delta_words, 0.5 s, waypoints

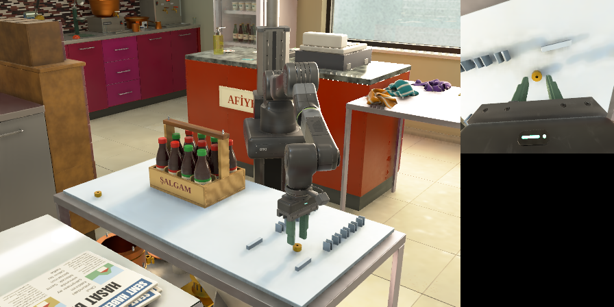R 167 671 1186, 0 100 0, -76 0 -65, 36. Base. Camera 724, -1 34 94, 100 2 0

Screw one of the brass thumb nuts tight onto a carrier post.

R down 27 near 1 ccw 4 B500500500
